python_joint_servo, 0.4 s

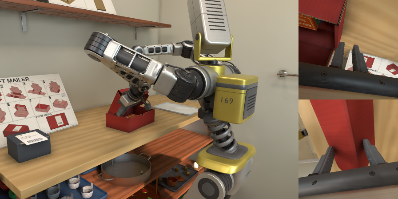R joints 116 14 -109 78 117 -84 -38, 485 -42 1050, 1 0 -100, 99 11 1, 63. L joints 120 34 -129 134 -128 67 118, 428 131 966, 64 1 -77, -10 99 -7, 18. Torso joints 402. Base. Camera -361 889 1274, 62 -76 -21, -77 -63 3
right.servo_j([2.023, 0.247, -1.902, 1.360, 2.038, -1.469, -0.661])
right.gripper.move(0.063)
left.servo_j([2.103, 0.591, -2.243, 2.344, -2.240, 1.176, 2.063])
left.gripper.move(0.018)
torso.move(0.402)
base.move(0.000, 0.000, 0.000)

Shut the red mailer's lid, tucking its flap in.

right.servo_j([2.027, 0.271, -1.936, 1.451, 2.025, -1.403, -0.615])
left.servo_j([1.993, 0.824, -2.228, 2.234, -2.239, 0.910, 1.870])
left.gripper.move(0.058)
